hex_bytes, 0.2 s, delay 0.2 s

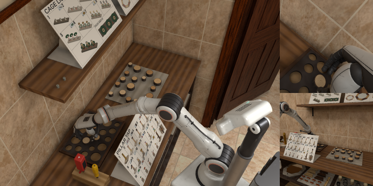R -310 1456 965, -3 100 1, -95 -3 31, 48, tips 21 31 177, 34 100 178, 8 101 177, -14 60 80, -31 59 72. Base. Camera 1523, 1 74 67, 100 -1 0

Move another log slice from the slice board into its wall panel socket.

5E97977BC7F68019BEA4F8008008008008008008008008008007F98268047FF7FF800800800
